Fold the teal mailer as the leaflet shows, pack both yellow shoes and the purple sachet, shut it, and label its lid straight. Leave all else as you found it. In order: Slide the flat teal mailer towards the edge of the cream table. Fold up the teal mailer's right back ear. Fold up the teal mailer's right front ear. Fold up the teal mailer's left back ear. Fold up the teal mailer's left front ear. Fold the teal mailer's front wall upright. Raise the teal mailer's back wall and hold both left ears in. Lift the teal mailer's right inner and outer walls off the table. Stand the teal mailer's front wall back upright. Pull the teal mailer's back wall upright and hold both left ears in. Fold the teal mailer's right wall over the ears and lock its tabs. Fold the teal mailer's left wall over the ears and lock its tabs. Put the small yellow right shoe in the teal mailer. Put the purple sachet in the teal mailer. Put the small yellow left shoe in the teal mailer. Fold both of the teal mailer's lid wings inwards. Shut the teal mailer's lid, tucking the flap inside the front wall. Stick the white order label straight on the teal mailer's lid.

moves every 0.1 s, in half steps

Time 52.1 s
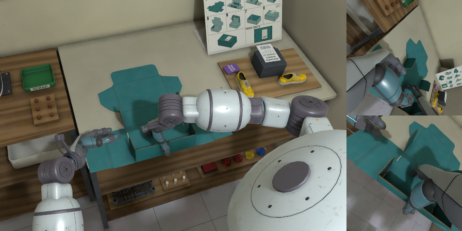C553 R505787424518591462461542582107t505534655i530659631m506664630e621725422 L459769428587510548543435437063t522484653i530402655m506400654e444784275

L484536621512490514500t500492500i500505500m500503500
L484538623512488514500t500499500i501500500m500501500
L487538619510488513500t500495500i500503500m500502500
L492538615510490513500t499501500i500498500m500499500
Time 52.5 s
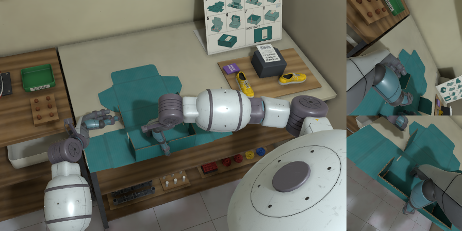C553 R505787424518591462461542582107t505534655i530659631m506664630e621725422 L456776453583514554553446434057t522481653i530404655m506402654e449784295

L501536601509492512500
L516530582507492508500m500499500
L533524560504492505500t500501500
L549518541501494504500
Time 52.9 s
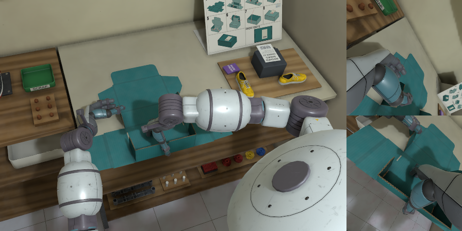C553 R505787424518591462461542582107t505534655i530659631m506664630e621725422 L460781469580516558558453434059t521482653i530402655m506401654e455784309

L557514529
L559512524
L543512517
L521508509
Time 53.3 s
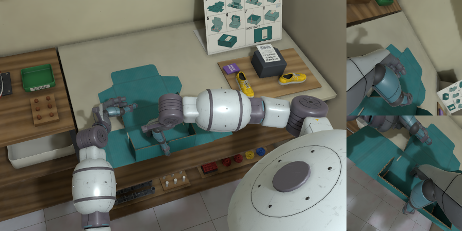C553 R505787424518591462461542582107t505534655i530659631m506664630e621725422 L471782472579516559559453434060t521482653i530402655m506401654e462786312

hold
hold
hold
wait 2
L498508505
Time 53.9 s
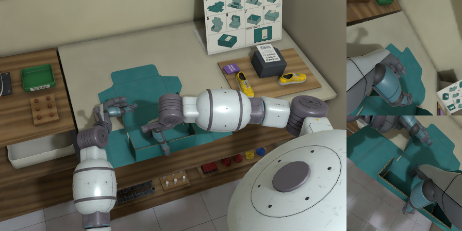C553 R505787424518591462461542582107t505534655i530659631m506664630e621725422 L471782472579516559559453434060t521482653i530402655m506401654e462786312

hold
hold
L498504501
L505500485500502500500
